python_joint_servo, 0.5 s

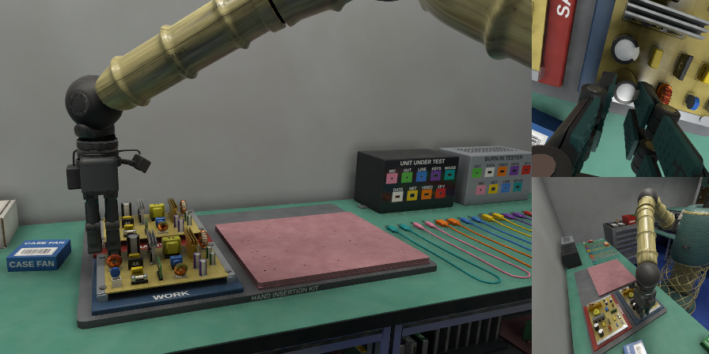R joints 121 -1 38 71 144 62 145, 874 75 77, 0 0 -100, -97 25 0, 20. Torso joints 571. Camera 144 251 359, 80 -56 -23, -57 -82 3
arm.servo_j([2.108, -0.010, 0.656, 1.231, 2.506, 1.078, 2.537])
arm.gripper.move(0.020)
torso.move(0.571)

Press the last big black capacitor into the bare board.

arm.servo_j([2.095, -0.009, 0.653, 1.233, 2.503, 1.063, 2.538])
arm.gripper.move(0.009)
